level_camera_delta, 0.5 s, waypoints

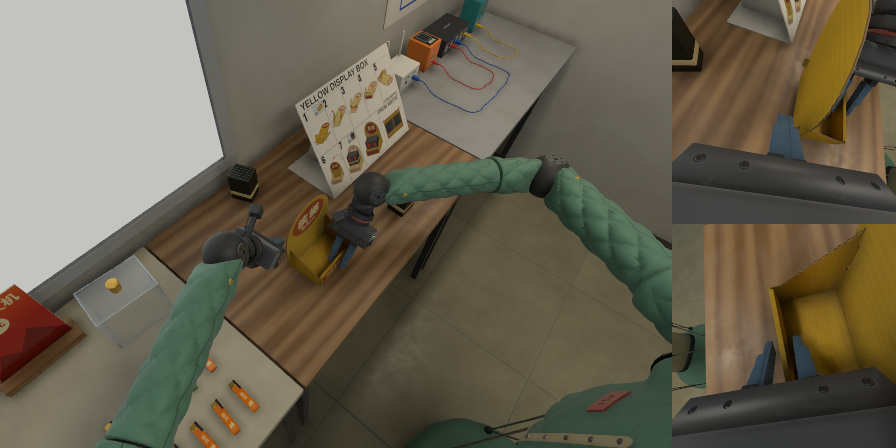R 59 870 508, -33 82 -46, -81 0 59, 26. L -93 799 508, 39 71 59, 83 0 -55, 0. Base. Camera 899, 5 81 58, 100 -6 0

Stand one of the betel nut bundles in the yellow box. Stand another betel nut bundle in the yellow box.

R501478501500500500499 L486496484 B500500500
